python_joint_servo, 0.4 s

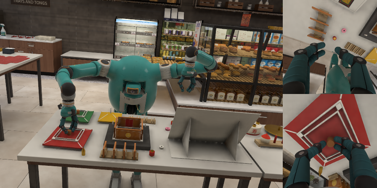R joints 97 67 -69 67 92 -89 -122, 612 -361 57, 0 0 -100, -80 59 0, 19, tips 0 -18 146, 12 18 146, -12 18 147. L joints 110 94 -54 114 -64 108 -23, 402 311 263, 0 0 -100, 26 -97 0, 24, tips 0 21 145, 12 -20 147, -12 -20 147. Torso joints 410. Base. Camera 1758 -86 678, -94 8 -32, 6 99 8
right.servo_j([1.691, 1.173, -1.207, 1.173, 1.606, -1.546, -2.121])
right.gripper.move(0.019)
right.move_thumb(0.000, -0.018, 0.146)
right.move_index(0.012, 0.018, 0.146)
right.move_middle(-0.012, 0.018, 0.147)
left.servo_j([1.928, 1.643, -0.950, 1.986, -1.115, 1.892, -0.397])
left.gripper.move(0.024)
left.move_thumb(0.000, 0.021, 0.145)
left.move_index(0.012, -0.020, 0.147)
left.move_middle(-0.012, -0.020, 0.147)
torso.move(0.410)
base.move(0.000, 0.000, 0.000)

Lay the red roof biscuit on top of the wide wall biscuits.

right.servo_j([1.680, 1.169, -1.207, 1.171, 1.602, -1.534, -2.122])
right.gripper.move(0.000)
right.move_thumb(0.000, -0.011, 0.144)
right.move_index(0.012, 0.013, 0.145)
right.move_middle(-0.012, 0.012, 0.145)
left.servo_j([1.928, 1.642, -0.951, 1.985, -1.116, 1.892, -0.397])
left.gripper.move(0.025)
